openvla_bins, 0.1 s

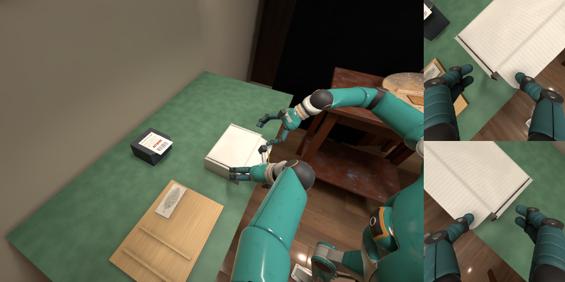R 223 -31 795, -68 48 55, -26 -86 44, 73, tips 0 -45 145, 12 45 147, -12 45 147. L 114 109 661, -37 12 92, 93 0 37, 74, tips 0 46 145, 12 -45 147, -12 -45 147. Base. Camera 641, 2 -69 -73

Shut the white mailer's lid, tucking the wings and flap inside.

127 129 129 128 128 128 151 128 128 128 128 128 128 128 128 128 128 129 130 128 128 128 152 128 128 128 128 128 128 128 128 128 128 128 128
